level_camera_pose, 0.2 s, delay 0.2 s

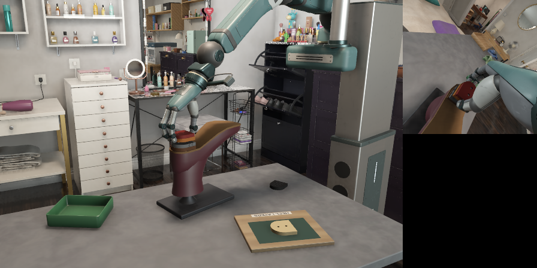R -54 261 938, -1 100 -1, -76 -1 -65, 48, tips 16 15 124, 21 77 125, 4 78 125. Base. Camera 473, 0 26 96, 100 1 0
R487565485499600499424499435048t500500500i500500500m500500500 B500500500

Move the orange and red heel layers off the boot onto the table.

R490557485499600499425499434033t501512498i500492499m500496499
